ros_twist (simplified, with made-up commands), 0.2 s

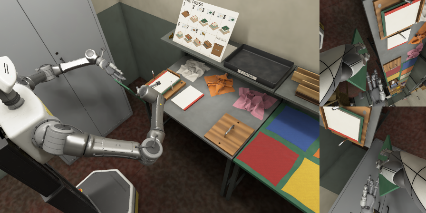R 647 -18 1116, 30 94 17, 3 17 -98, 21, tips 30 104 101, 28 155 104, 6 128 133, -15 160 101. L 650 153 1116, 26 -95 18, -4 17 98, 21, tips 30 -105 101, 29 -155 105, 6 -128 133, -16 -165 93. Base. Camera 106 -925 2050, 39 52 -76, 69 -71 -14

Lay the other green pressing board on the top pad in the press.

right_twist: {linear: {x: 0.000, y: 0.000, z: 0.000}, angular: {x: 0.00, y: 0.00, z: 0.00}}
right_gripper: {position: 0.021}
right_thumb: {thumb_x: 0.000, thumb_y: 0.000, thumb_z: 0.000}
right_index: {index_x: 0.000, index_y: 0.000, index_z: 0.000}
right_middle: {middle_x: 0.000, middle_y: 0.000, middle_z: 0.000}
right_ring: {ring_x: 0.000, ring_y: 0.000, ring_z: 0.000}
left_twist: {linear: {x: 0.000, y: 0.000, z: 0.000}, angular: {x: 0.00, y: 0.00, z: 0.00}}
left_gripper: {position: 0.021}
left_thumb: {thumb_x: 0.000, thumb_y: 0.000, thumb_z: 0.000}
left_index: {index_x: 0.000, index_y: 0.000, index_z: 0.000}
left_middle: {middle_x: 0.000, middle_y: 0.000, middle_z: 0.000}
left_ring: {ring_x: 0.000, ring_y: 0.000, ring_z: 0.000}
cmd_vel: {linear: {x: 0.182, y: 0.000}, angular: {z: -0.01}}
